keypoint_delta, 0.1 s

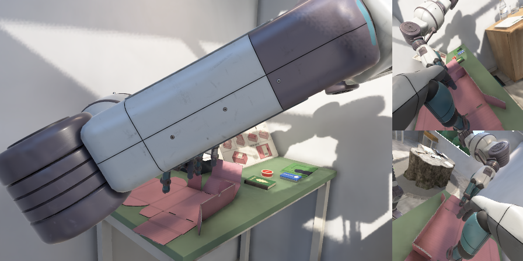R 41 336 1005, 1 100 1, -59 2 -81, 87, tips 22 5 153, 30 111 154, 6 114 154. L -41 336 865, 5 100 8, -62 9 -78, 59, tips 22 -3 154, 22 -110 155, 8 -55 93. Base. Camera 1267, 1 21 98, 100 -3 0

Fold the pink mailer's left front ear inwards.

R488528489496499497507501507t500507500i500497500m500497500 L509503482515501517503494505t499495499i500510492m500500500 B500500500
